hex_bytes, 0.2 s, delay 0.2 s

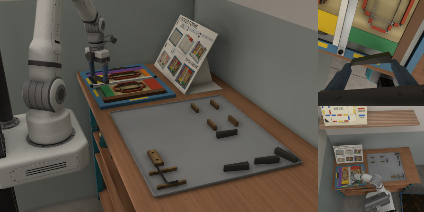R -265 594 1549, 0 100 -1, 72 -1 -69, 79. Base. Camera 692, 0 43 90, 100 1 0

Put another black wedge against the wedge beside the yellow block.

8735AD82F7EF80095B556800800800
